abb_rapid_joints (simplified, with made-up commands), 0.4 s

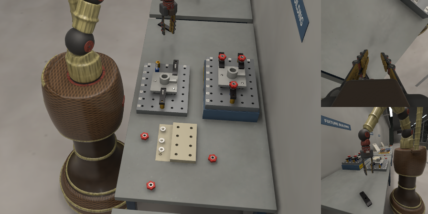R joints -55 31 28 81 0 41 113, 395 512 104, -1 -1 -100, -86 -52 1, 42. Torso joints 269. Base. Camera 494 -1280 1427, -5 67 -74, 100 8 0
MoveAbsJ [-54.5,30.5,28.3,80.8,-0.1,40.9,113.5], v10, fine, tool0;
g_MoveTo 41.8;
Set_torso [269.3];
Set_base [0.0,0.0,0.0];

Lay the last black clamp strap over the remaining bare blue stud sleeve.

MoveAbsJ [-61.0,43.1,23.4,66.9,0.5,46.7,107.4], v300, fine, tool0;
Set_base [0.1,-0.2,0.0];
